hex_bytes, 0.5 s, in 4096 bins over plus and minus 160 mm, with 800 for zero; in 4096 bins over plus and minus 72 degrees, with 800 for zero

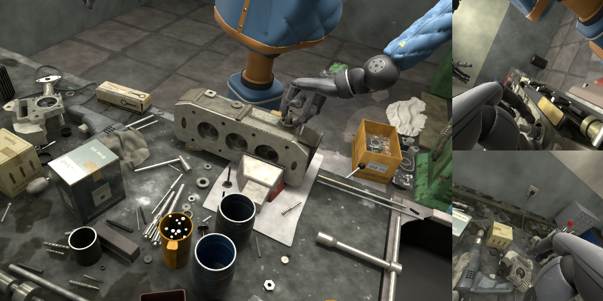R -236 280 800, 0 100 0, -87 0 -49, 96, tips 17 -13 122, 29 106 123, 6 107 125, -18 107 121. L 202 468 649, -41 89 -18, 72 19 -67, 13, tips 17 -26 124, 25 -65 124, 6 -45 63, -14 -43 56. Camera 647, 6 68 73, 100 -9 0

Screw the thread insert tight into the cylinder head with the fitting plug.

7FF8008008008008000008008008008008008008008008008008008007E47EC7E67B47D1729E628007E47FF80380F80E80080687280281686B
